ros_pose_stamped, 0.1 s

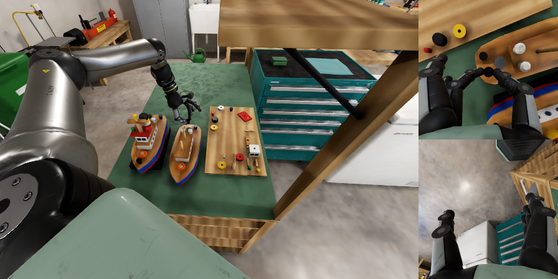R 379 -395 1134, 0 1 -100, 0 100 1, 126, tips 0 -75 145, 23 74 147, 0 74 147, -23 74 147. L 552 445 955, 7 -37 -93, -100 -8 -5, 15, tips 0 18 145, 23 -78 144, 0 -15 147, -23 -78 144. Base. Head 33 48. Camera 120 44 1464, 56 36 -75, 54 -84 0
right_pose: {position: {x: 0.3788, y: -0.3947, z: 1.1342}, orientation: {x: -0.001, y: 1.000, z: 0.003, w: 0.000}}
right_gripper: {position: 0.1261}
right_thumb: {thumb_x: 0.0000, thumb_y: -0.0753, thumb_z: 0.1451}
right_index: {index_x: 0.0230, index_y: 0.0736, index_z: 0.1467}
right_middle: {middle_x: 0.0000, middle_y: 0.0736, middle_z: 0.1467}
right_ring: {ring_x: -0.0230, ring_y: 0.0736, ring_z: 0.1467}
left_pose: {position: {x: 0.5523, y: 0.4454, z: 0.9553}, orientation: {x: 0.717, y: -0.670, z: 0.156, w: 0.111}}
left_gripper: {position: 0.0149}
left_thumb: {thumb_x: 0.0000, thumb_y: 0.0178, thumb_z: 0.1449}
left_index: {index_x: 0.0230, index_y: -0.0784, index_z: 0.1445}
left_middle: {middle_x: 0.0000, middle_y: -0.0148, middle_z: 0.1465}
left_ring: {ring_x: -0.0230, ring_y: -0.0785, ring_z: 0.1444}
base: {forward: 0.0000, left: 0.0000, turn_left: 0.000}
head: {pan: 0.572, tilt: 0.841}

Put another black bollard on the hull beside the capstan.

right_pose: {position: {x: 0.3789, y: -0.3949, z: 1.1342}, orientation: {x: -0.001, y: 1.000, z: 0.003, w: 0.000}}
left_pose: {position: {x: 0.5442, y: 0.4632, z: 0.9468}, orientation: {x: 0.722, y: -0.666, z: 0.153, w: 0.110}}
left_gripper: {position: 0.0005}
left_thumb: {thumb_x: 0.0000, thumb_y: 0.0118, thumb_z: 0.1423}
left_index: {index_x: 0.0230, index_y: -0.0785, index_z: 0.1444}
left_middle: {middle_x: 0.0000, middle_y: -0.0045, middle_z: 0.1427}
left_ring: {ring_x: -0.0230, ring_y: -0.0786, ring_z: 0.1444}
